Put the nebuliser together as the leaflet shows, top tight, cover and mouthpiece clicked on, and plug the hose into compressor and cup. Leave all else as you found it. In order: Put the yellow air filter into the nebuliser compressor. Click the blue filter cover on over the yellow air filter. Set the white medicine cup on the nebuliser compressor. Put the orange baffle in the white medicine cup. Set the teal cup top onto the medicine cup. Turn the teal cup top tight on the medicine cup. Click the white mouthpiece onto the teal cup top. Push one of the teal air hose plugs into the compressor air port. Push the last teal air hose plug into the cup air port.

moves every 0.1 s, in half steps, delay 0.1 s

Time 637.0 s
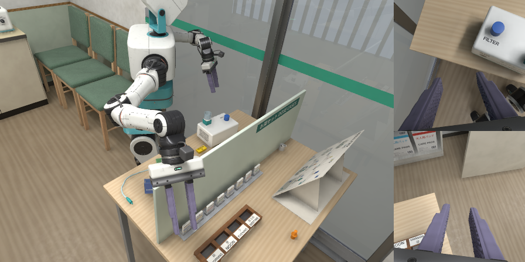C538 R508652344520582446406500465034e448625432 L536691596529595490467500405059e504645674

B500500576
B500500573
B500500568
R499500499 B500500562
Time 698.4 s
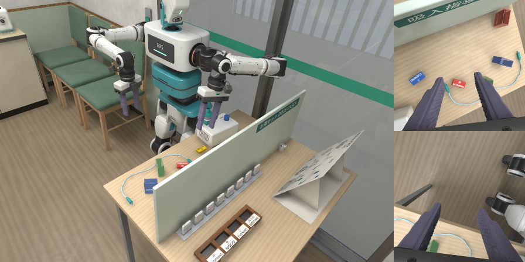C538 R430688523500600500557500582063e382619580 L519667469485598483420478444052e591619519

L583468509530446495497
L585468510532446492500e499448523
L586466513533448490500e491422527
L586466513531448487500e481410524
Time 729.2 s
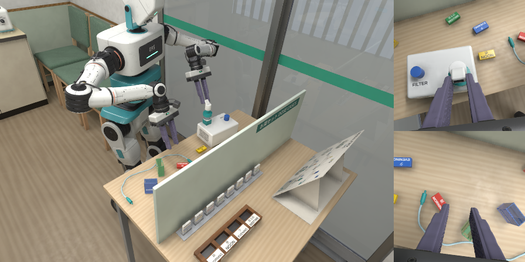C538 R483700476525595479437500422035e406624447 L521688551530587460420500440023e529651645

L499510503
hold
L501510504
L502508506
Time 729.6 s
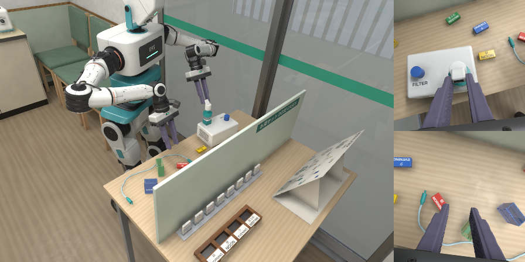C538 R483700476525595479437500423035e406624447 L521688551530587460420500440023e529651645

hold
L502510503
L502510503
L503510505
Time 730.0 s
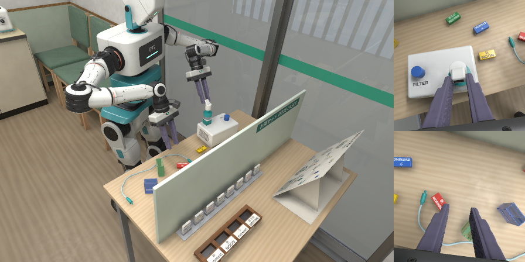C538 R483700476525595480437500423035e406624447 L522688552530587460420500440023e529651646

L503510505
L504510502
L506510501
L506510501
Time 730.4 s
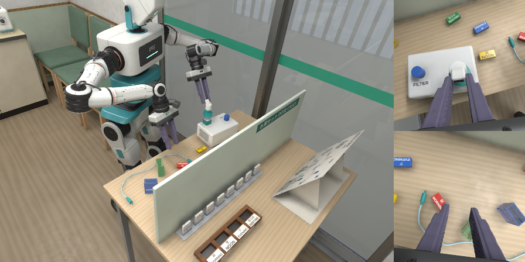C538 R483700476525595479437500423035e406624447 L522688552529587460420499440023e529651646

L507510500
hold
L504510499
hold
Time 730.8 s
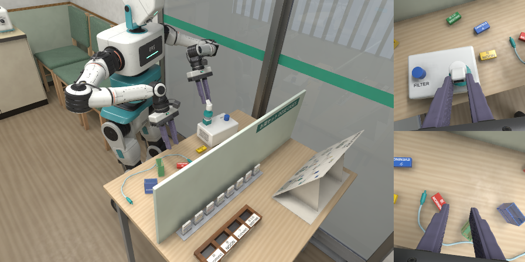C538 R483700476525595480437500422035e406624447 L523689551529587460420499440023e529651646

L500508500503500501500
hold
L498510501503502501500
hold
hold
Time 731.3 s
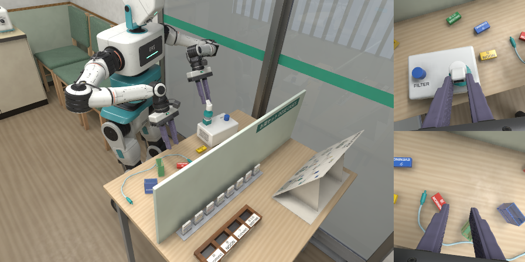C538 R483700476525595479437500422035e406624447 L523689551529587460419500441023e529651646

L501512502501500502500
L500514500
L500516500500500500500
hold
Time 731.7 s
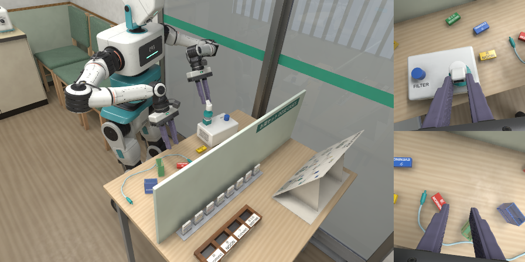C538 R483700476525595479437500422035e406624447 L523689551529587459419500441023e529651646

L501516502501500502500
L501516502501500502500
L501516502501500502500
L501516502501500502500
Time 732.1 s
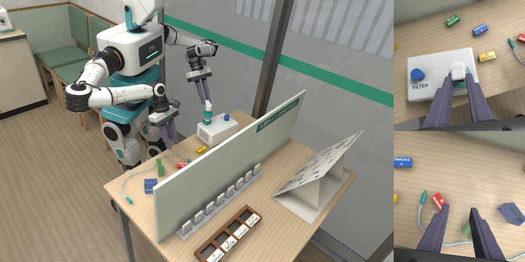C538 R483700476525595479437500422035e406624447 L522689551530585457419499442023e528652648

L501516502500500500500
hold
L503514501501498502500
L503516501501498502500
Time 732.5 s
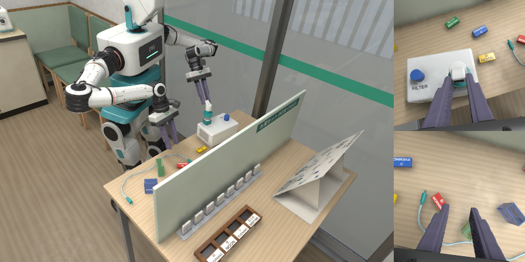C538 R483700476525595479437500422035e406624447 L522689551531584455419499442023e528652649

L501516502500500500500
hold
L503514501501500502500
L502516499
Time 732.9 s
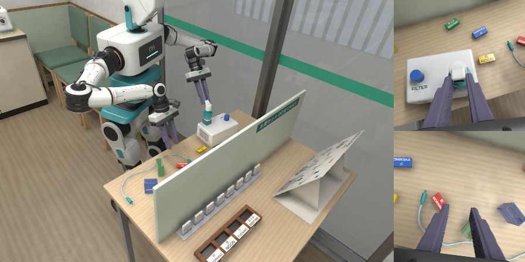C538 R483700476525595479437500422035e406624447 L522690551531583454419499442023e527653650

L500516500
L500514500501500502500
L500512500
L500510500
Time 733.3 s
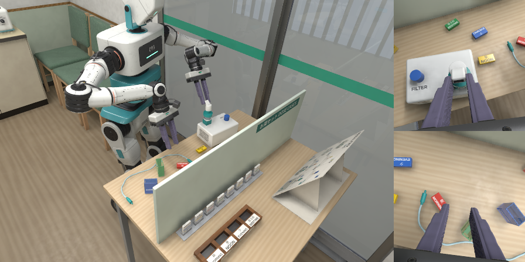C538 R483700476525595479437500422035e406624447 L522690551531583453419498442023e527653651

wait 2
L500508500
hold
L500510500
L500512500500500500500
L500500500
L502500499
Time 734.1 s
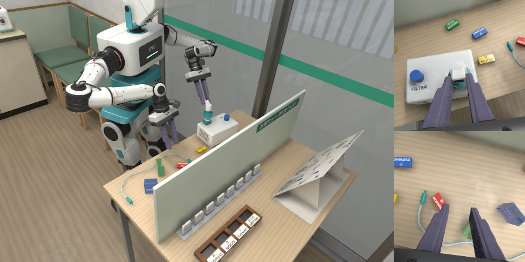C538 R483700476525595479437500422035e406624447 L522690551532582453419498442023e527653651

hold
hold
hold
L502502499500500500490
L502502499503500501500
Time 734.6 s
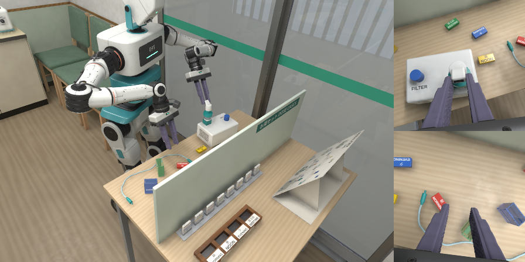C538 R483700476525595479437500422035e406624447 L522690552531583454419498442023e527653651

L499502498507498503500
L499504498511498505500
L500506500512498504500
L499510503509498503500
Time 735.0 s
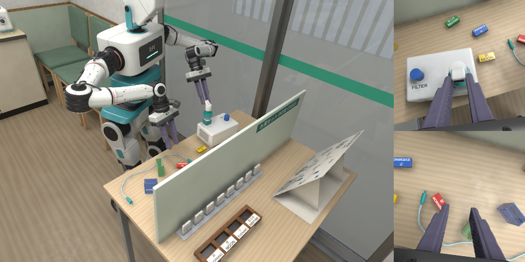C538 R483700476525595479437500423035e406624447 L522689551530585457419499441023e528652647

L498516504507498503500
L499520506505500504500
L499526506506500506500
L500530507508500504500
